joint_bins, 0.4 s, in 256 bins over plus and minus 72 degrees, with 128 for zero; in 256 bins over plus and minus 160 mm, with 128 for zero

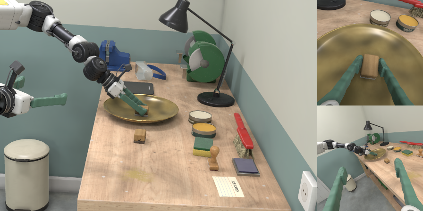R joints 42 52 17 124 -62 24 -101, 519 -265 300, 41 91 -13, 89 -42 -16, 124. L joints 111 47 -105 87 -22 -32 -68, 813 360 30, 79 -3 -62, -3 -100 0, 39. Torso joints 429. Camera 757 -1615 771, 6 94 -34, 100 -3 8

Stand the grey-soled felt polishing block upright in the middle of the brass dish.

128 128 128 128 128 128 128 255 128 128 128 128 128 128 128 154 128
